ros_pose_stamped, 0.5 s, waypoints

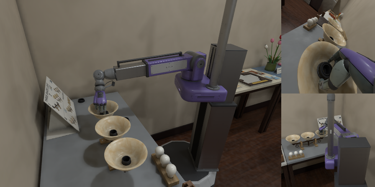R 649 269 143, 1 0 -100, -18 98 0, 36, tips 15 10 122, 15 85 123, 7 37 87, -8 31 78, -18 32 70. Base. Camera 447 1177 726, -2 -90 -44, -100 2 1
pose: {position: {x: 0.6492, y: 0.2691, z: 0.1429}, orientation: {x: -0.092, y: 0.996, z: -0.001, w: 0.003}}
gripper: {position: 0.0362}
thumb: {thumb_x: 0.0154, thumb_y: 0.0095, thumb_z: 0.1217}
index: {index_x: 0.0154, index_y: 0.0848, index_z: 0.1228}
middle: {middle_x: 0.0066, middle_y: 0.0366, middle_z: 0.0867}
ring: {ring_x: -0.0083, ring_y: 0.0314, ring_z: 0.0780}
little: {little_x: -0.0183, little_y: 0.0323, little_z: 0.0703}
base: {forward: 0.0000, left: 0.0000, turn_left: 0.000}

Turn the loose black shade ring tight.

pose: {position: {x: 0.6494, y: 0.2690, z: 0.1429}, orientation: {x: -0.070, y: 0.998, z: -0.001, w: 0.000}}
gripper: {position: 0.0134}
thumb: {thumb_x: 0.0154, thumb_y: 0.0214, thumb_z: 0.1217}
index: {index_x: 0.0155, index_y: 0.0746, index_z: 0.1229}
middle: {middle_x: 0.0066, middle_y: 0.0360, middle_z: 0.0863}
ring: {ring_x: -0.0091, ring_y: 0.0316, ring_z: 0.0767}
little: {little_x: -0.0184, little_y: 0.0327, little_z: 0.0702}
base: {forward: 0.0001, left: 0.0000, turn_left: 0.000}
